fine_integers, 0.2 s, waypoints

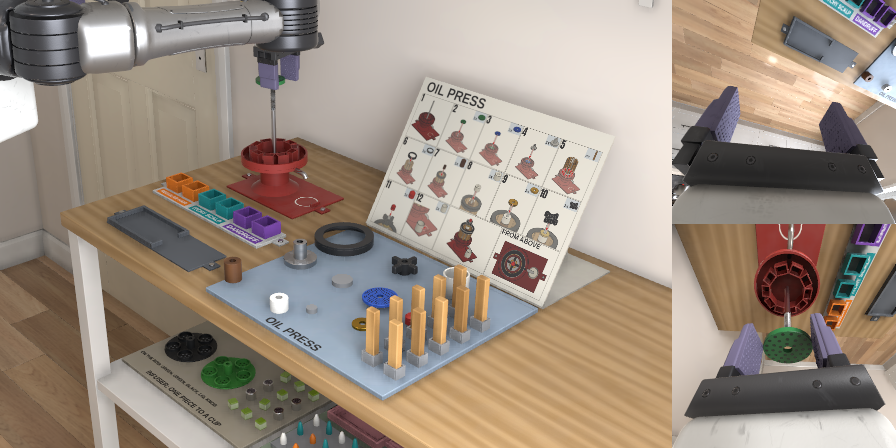R 639 -249 242, 1 -1 -100, -99 10 -1, 57. L 378 -30 387, 0 0 -100, -12 -99 0, 94. Base. Camera -989 -1202 837, 80 41 -44, 46 -89 1
63859,-24942,24200,-21052,23307,-121,5695,37826,-3032,38730,-31320,1879,-34,9400,0,0,0

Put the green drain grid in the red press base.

63773,-25223,24051,-21009,23260,-7,5488,37836,-3025,38734,-31320,1876,-35,9400,4,17,-4
